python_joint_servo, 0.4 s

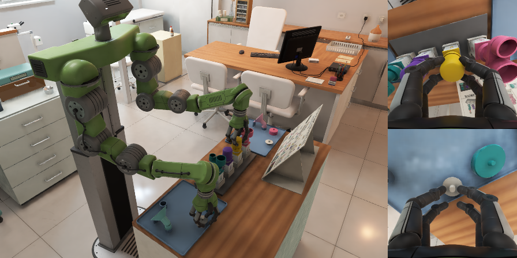R joints -4 -2 63 41 134 128 89, 546 -169 36, 0 0 -100, 65 76 -1, 19, tips 18 -18 146, 18 17 145, -18 16 145, -18 -16 145. L joints 5 -2 86 30 120 148 -1, 540 241 160, 0 0 -100, 43 90 0, 25, tips 20 19 146, 18 -22 146, -18 -20 145, -18 20 146. Torso joints 753. Base. Camera 828 -850 952, -36 76 -55, 90 43 -1
right.servo_j([-0.064, -0.032, 1.094, 0.719, 2.341, 2.231, 1.545])
right.gripper.move(0.019)
right.move_thumb(0.018, -0.018, 0.146)
right.move_index(0.018, 0.017, 0.145)
right.move_middle(-0.018, 0.016, 0.145)
right.move_ring(-0.018, -0.016, 0.145)
left.servo_j([0.096, -0.042, 1.497, 0.516, 2.094, 2.586, -0.021])
left.gripper.move(0.025)
left.move_thumb(0.020, 0.019, 0.146)
left.move_index(0.018, -0.022, 0.146)
left.move_middle(-0.018, -0.020, 0.145)
left.move_ring(-0.018, 0.020, 0.146)
torso.move(0.753)
base.move(0.000, 0.000, 0.000)

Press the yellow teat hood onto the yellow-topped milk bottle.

right.servo_j([-0.064, -0.034, 1.093, 0.722, 2.343, 2.228, 1.547])
right.gripper.move(0.025)
right.move_thumb(0.018, -0.021, 0.147)
right.move_index(0.018, 0.021, 0.146)
right.move_middle(-0.018, 0.021, 0.146)
right.move_ring(-0.018, -0.021, 0.146)
left.servo_j([0.097, -0.055, 1.469, 0.551, 2.115, 2.560, -0.002])
left.gripper.move(0.010)
left.move_thumb(0.018, -0.003, 0.136)
left.move_index(0.020, 0.012, 0.130)
left.move_middle(-0.016, 0.011, 0.130)
left.move_ring(-0.016, -0.012, 0.130)
